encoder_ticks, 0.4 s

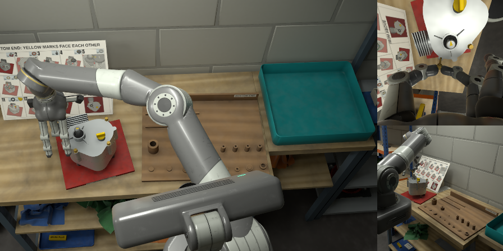R joints -12 66 63 61 -89 96 -137, 624 439 211, 6 -3 -100, -99 13 -7, 4, tips 0 -16 158, 30 107 170, 0 11 160, -30 107 170. Torso joints 866. Base. Camera -229 240 1441, 52 -15 -84, -21 -98 4
1909,2801,2761,2738,1036,3146,485,4,0,-16,158,30,107,170,0,11,160,-30,107,170,866,0,0,2048

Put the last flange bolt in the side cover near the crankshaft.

1916,2826,2772,2752,1014,3127,509,0,0,-13,157,30,107,170,0,7,158,-30,107,170,867,0,0,2048
